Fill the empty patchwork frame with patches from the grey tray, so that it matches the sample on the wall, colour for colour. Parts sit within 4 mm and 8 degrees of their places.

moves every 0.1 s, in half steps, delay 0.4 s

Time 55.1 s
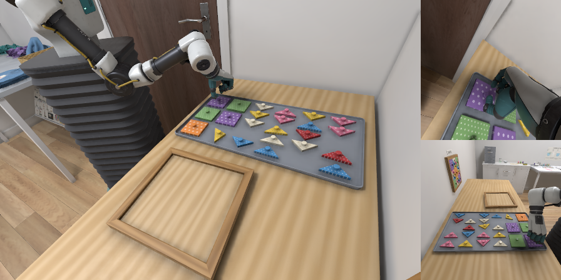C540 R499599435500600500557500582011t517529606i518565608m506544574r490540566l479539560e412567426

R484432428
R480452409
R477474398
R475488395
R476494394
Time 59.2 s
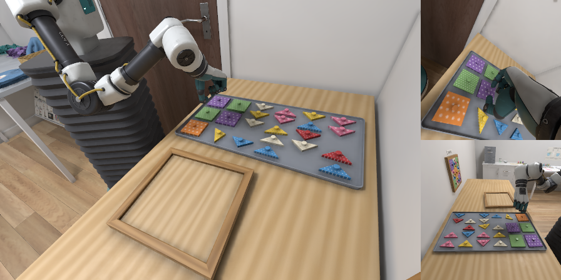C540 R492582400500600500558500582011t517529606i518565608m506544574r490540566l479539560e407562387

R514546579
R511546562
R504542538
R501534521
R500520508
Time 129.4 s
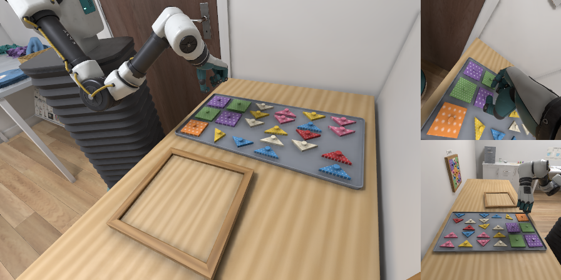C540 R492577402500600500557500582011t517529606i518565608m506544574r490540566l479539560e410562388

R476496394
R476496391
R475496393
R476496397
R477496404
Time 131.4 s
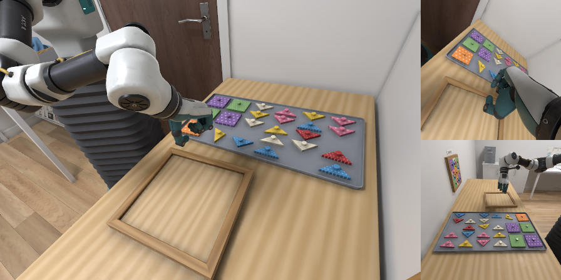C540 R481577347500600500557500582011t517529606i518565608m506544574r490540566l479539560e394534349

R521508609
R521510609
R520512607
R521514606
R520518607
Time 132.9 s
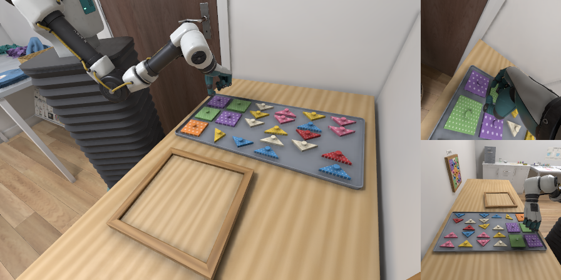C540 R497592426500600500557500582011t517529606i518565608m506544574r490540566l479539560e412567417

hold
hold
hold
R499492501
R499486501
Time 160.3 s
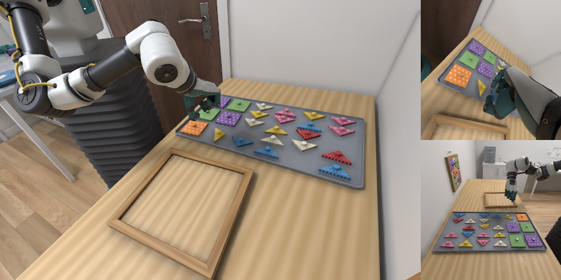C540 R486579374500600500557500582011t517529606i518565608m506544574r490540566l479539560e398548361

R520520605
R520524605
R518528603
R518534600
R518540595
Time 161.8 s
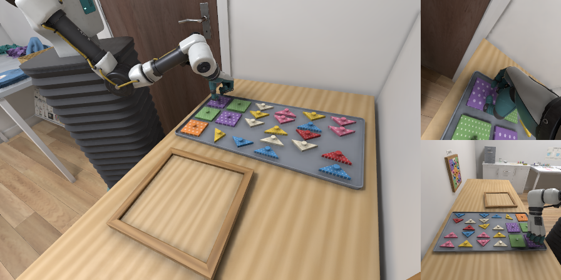C540 R499602435500600500557500582011t517529606i518565608m506544574r490540566l479539560e411567426

R499488501
R499466501
R499442501
R499428496
R494426486
R492424463
R486424441
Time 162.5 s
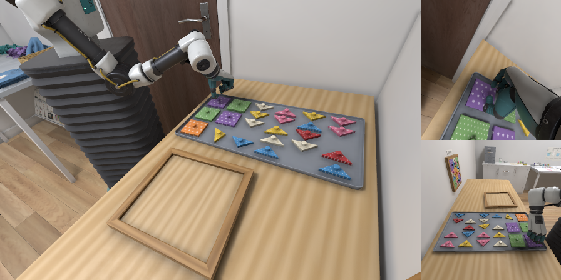C540 R499598435500600500557500582011t517529606i518565608m506544574r490540566l479539560e412567426

R480440418
R477462404
R476482397
R476492394
R476496394
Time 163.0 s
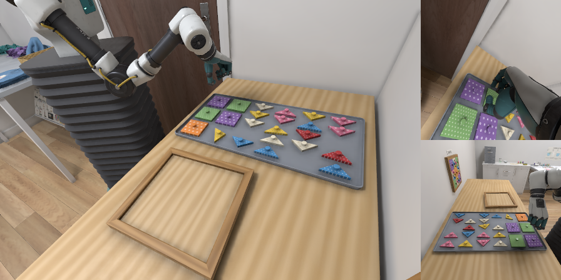C540 R497580426500600500557500582011t517529606i518565608m506544574r490540566l479539560e415565419

R476498394
R476498394
R476496391
R476496394
R476496394
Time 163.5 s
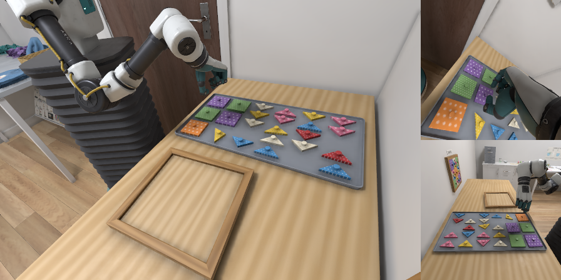C540 R492577399500600500557500582011t517529606i518565608m506544574r490540566l479539560e409562387

R476498394
R476496394
R476498394
R477496395
R479496405
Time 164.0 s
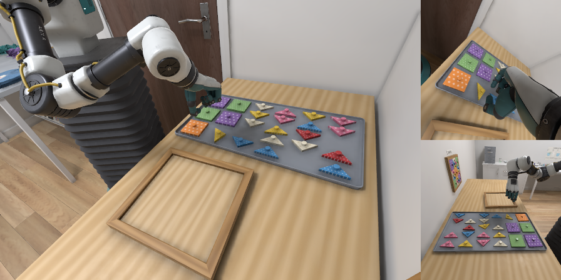C540 R486577372500600500557500582011t517529606i518565608m506544574r490540566l479539560e399547361

R480496421
R484496439
R487496456
R492496477
hold
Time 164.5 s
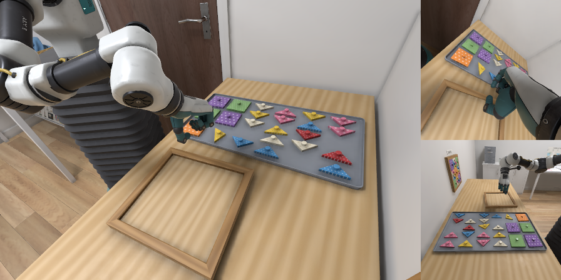C540 R481577345500600500557500582011t517529606i518565608m506544574r490540566l479539560e394534349

hold
hold
R504498530
R511498559
R517498588
R520498599
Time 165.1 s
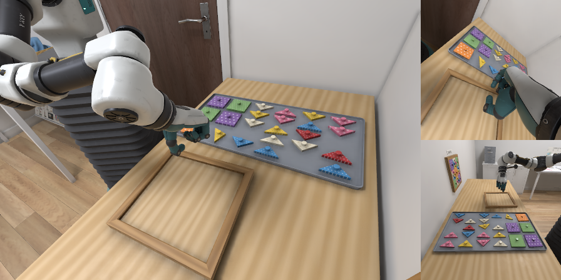C540 R479577337500600500557500582011t517529606i518565608m506544574r490540566l479539560e395531348

R520502607
R521502609
R521504609
R523506607
R521508609
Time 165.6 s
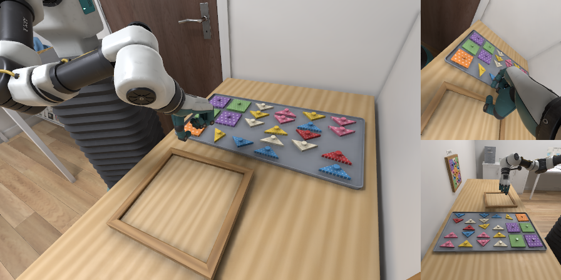C540 R482578352500600500557500582011t517529606i518565608m506544574r490540566l479539560e394536350

R520510607
R520512607
R520514607
R520516605
R520520605
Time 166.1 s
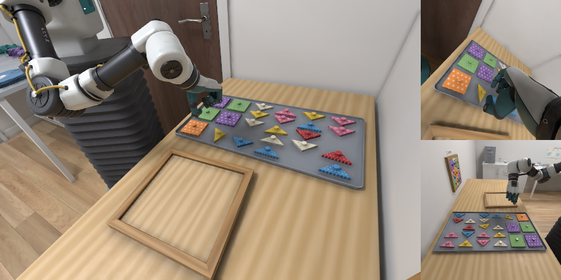C540 R488580379500600500557500582011t517529606i518565608m506544574r490540566l479539560e400551366

R520524605
R520530605
R520534602
R518540595
R514546582
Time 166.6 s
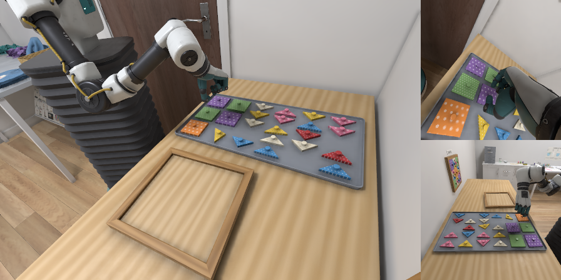C540 R493585406500600500557500582011t517529606i518565608m506544574r490540566l479539560e409564393

R510548564
R506544540
R501534518
R499520507
hold
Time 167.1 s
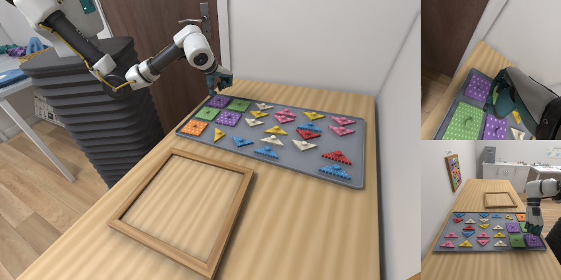C540 R498595430500600500557500582011t517529606i518565608m506544574r490540566l479539560e412567421

hold
hold
R499492501
R499486501
R499466501
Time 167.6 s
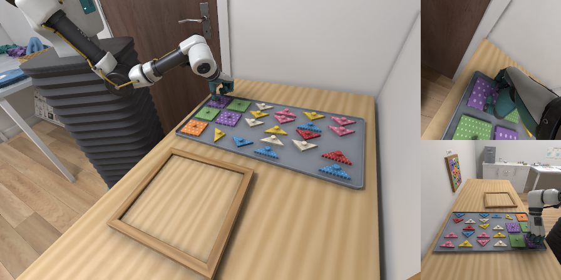C540 R499603435500600500557500582011t517529606i518565608m506544574r490540566l479539560e411567425

R499444501
R499428496
R496424487
R490422465
R486424441
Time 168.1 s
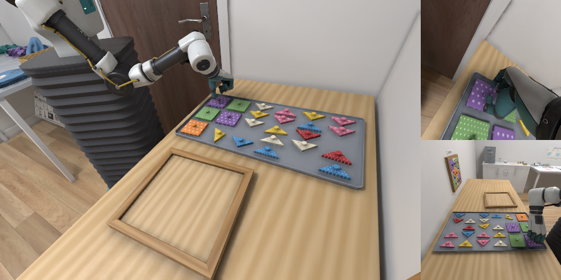C540 R499599435500600500557500582011t517529606i518565608m506544574r490540566l479539560e412567426

R482442417
R480462404
R476482397
R475492393
R475498395
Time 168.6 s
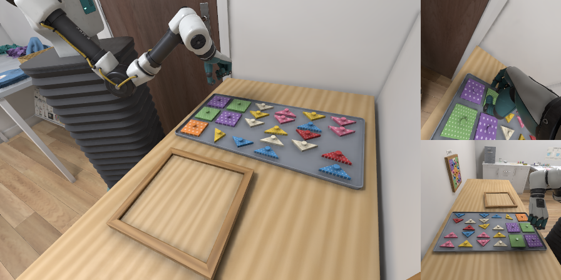C540 R497580426500600500557500582011t517529606i518565608m506544574r490540566l479539560e415565419

R475496393
R476498394
R476498394
R476498394
R477496393
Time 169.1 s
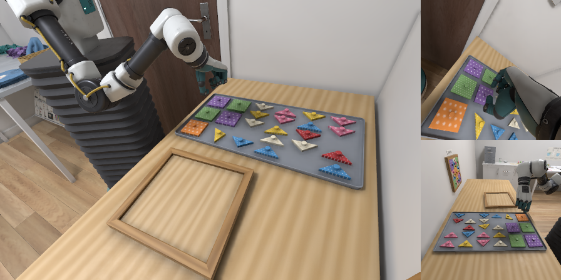C540 R492577399500600500557500582011t517529606i518565608m506544574r490540566l479539560e409562388

R476496394
R475496393
R475496393
R477496395
R480496407
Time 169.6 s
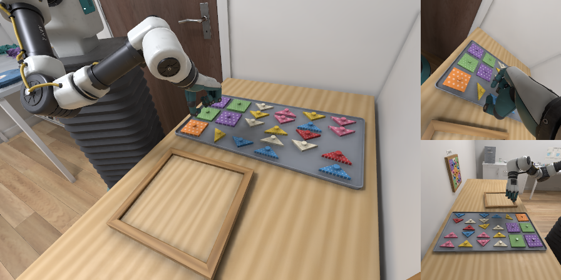C540 R486578372500600500557500582011t517529606i518565608m506544574r490540566l479539560e399548361

R482496419
R483496438
R489498458
R493496476
hold
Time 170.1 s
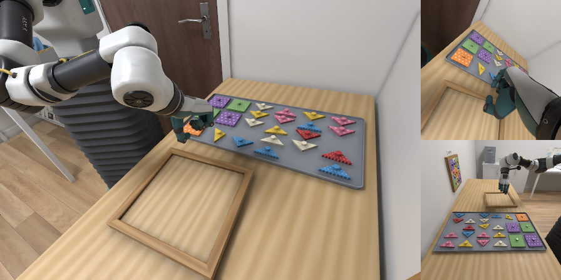C540 R481578346500600500557500582011t517529606i518565608m506544574r490540566l479539560e394534349

hold
hold
R503498531
R510498561
R516498589
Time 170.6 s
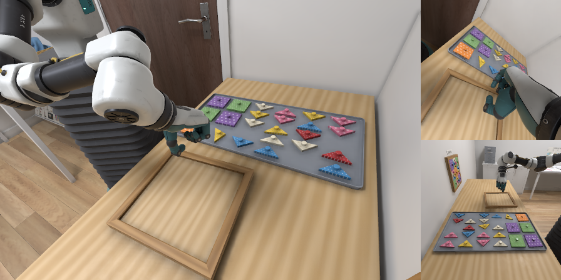C540 R479578337500600500557500582011t517529606i518565608m506544574r490540566l479539560e395531348

R520498599
R521502609
R521502609
R520504607
R521506606
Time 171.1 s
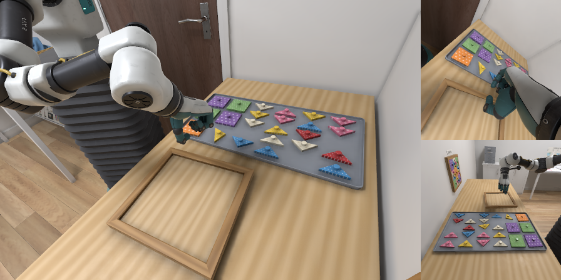C540 R481578350500600500557500582011t517529606i518565608m506544574r490540566l479539560e394534349

R523508610
R521510609
R520512607
R520514607
R520518607
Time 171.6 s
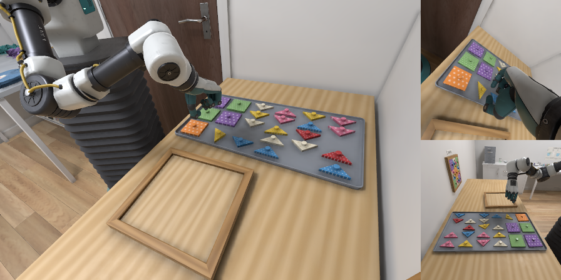C540 R487580376500600500557500582011t517529606i518565608m506544574r490540566l479539560e398548361

R520520605
R520524605
R518528603
R518534600
R518540595
